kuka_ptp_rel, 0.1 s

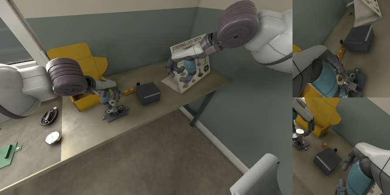R joints 142 93 -92 139 80 -68 35, 542 -348 202, 1 0 -100, 97 25 1, 13, tips 24 35 133, 26 82 135, 9 54 92. L joints 125 39 -93 123 61 -62 48, 642 -46 92, 0 1 -100, -73 69 1, 30, tips 22 -32 153, 33 -84 154, 9 -82 154. Torso joints 284. Base. Camera 249 -37 485, 63 -32 -71, -46 -89 0

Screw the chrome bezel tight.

L: PTP_REL {A1 2.85, A2 -0.11, A3 -3.34, A4 -1.75, A5 7.01, A6 4.91, A7 -10.22}
L: GRIP(14.6)
L: SET_middle({middle_x 0.0, middle_y 1.2, middle_z -0.8})
